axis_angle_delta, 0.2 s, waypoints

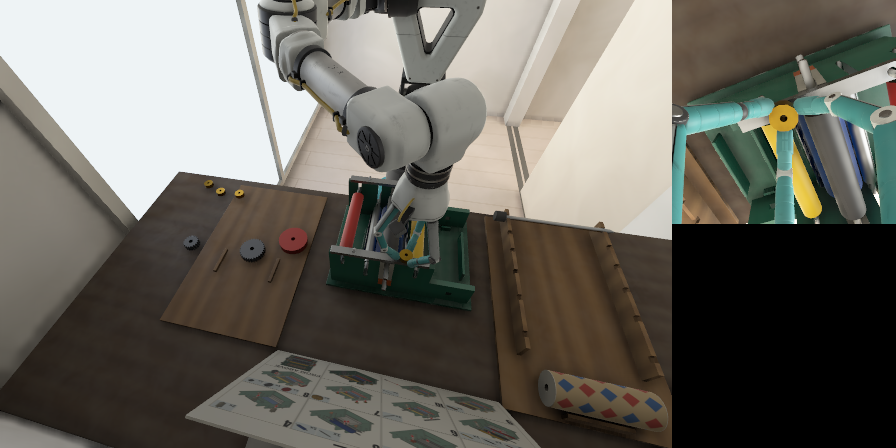R 664 1 148, 0 0 -100, -78 -63 0, 20, tips 0 -16 198, 14 8 199, -14 9 199. Base. Camera 1005 -40 644, -61 -17 -77, -22 97 -4

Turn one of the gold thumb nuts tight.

position: 0.0 0.1 0.1; rotation: -0.01 -0.01 -1.00 36.0; gripper: 0.5; thumb: 0.0 1.3 -0.4; index: -2.0 -0.9 -0.8; middle: 1.8 -1.4 -0.8
base: 0.0 0.0 0.0
